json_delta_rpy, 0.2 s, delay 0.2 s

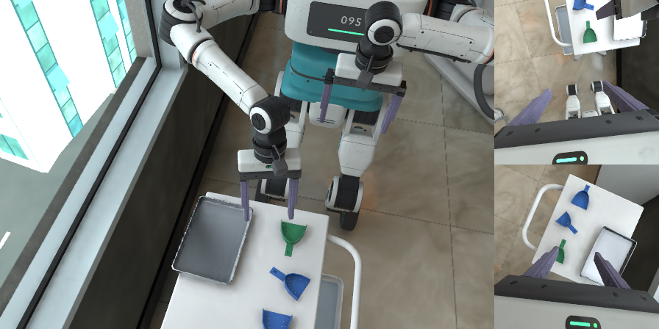R 575 -102 915, 26 10 -96, 27 -96 -2, 89. L 370 46 1047, 0 0 -100, 0 -100 0, 128. Camera 1099 -46 1782, -59 -12 -79, -23 97 2

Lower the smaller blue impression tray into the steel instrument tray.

{"right": {"position": {"x": 26.3, "y": 28.1, "z": -25.6}, "rotation": {"roll": 1.1, "pitch": -2.6, "yaw": 2.7}}}
